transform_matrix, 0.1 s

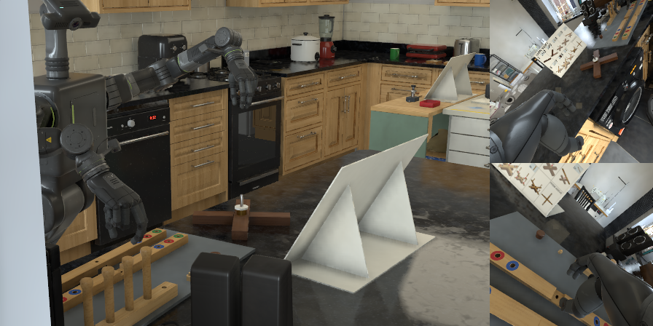R 394 -434 100, 1 0 -100, 98 -20 1, 45, tips 15 17 124, 24 77 126, 6 77 125, -10 40 66, -22 39 60. L 405 402 251, 0 -1 -100, -71 71 -1, 49, tips 15 -15 124, 24 -79 125, 7 -79 126, -10 -40 66, -21 -39 59. Camera 1015 -1696 625, -26 93 -25, 96 27 1
right matrix: 0.205 0.979 0.006 0.394 0.979 -0.205 -0.001 -0.434 0.000 0.006 -1.000 0.100; gripper: 0.045; thumb: 0.015 0.017 0.124; index: 0.024 0.077 0.126; middle: 0.006 0.077 0.125; ring: -0.010 0.040 0.066; little: -0.022 0.039 0.060
left matrix: -0.706 -0.708 0.003 0.405 -0.708 0.706 -0.007 0.402 0.003 -0.007 -1.000 0.251; gripper: 0.049; thumb: 0.015 -0.015 0.124; index: 0.024 -0.079 0.125; middle: 0.007 -0.079 0.126; ring: -0.010 -0.040 0.066; little: -0.021 -0.039 0.059

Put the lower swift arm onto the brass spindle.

right matrix: 0.225 0.974 0.007 0.382 0.974 -0.225 -0.001 -0.469 0.001 0.007 -1.000 0.088; little: -0.021 0.039 0.060
left matrix: -0.706 -0.708 0.003 0.405 -0.708 0.706 -0.006 0.402 0.002 -0.007 -1.000 0.251; gripper: 0.050; thumb: 0.015 -0.014 0.124
